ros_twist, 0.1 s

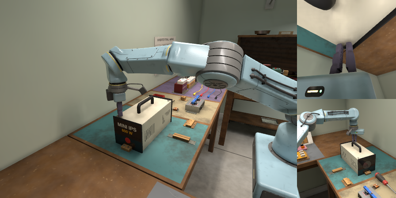R 660 266 935, 0 0 -100, -77 64 0, 8. Camera 276 684 1209, 48 -79 -37, -86 -52 -1

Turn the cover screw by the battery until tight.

twist: {linear: {x: -0.008, y: -0.003, z: -0.001}, angular: {x: 0.01, y: 0.00, z: 1.16}}
gripper: {position: 0.022}
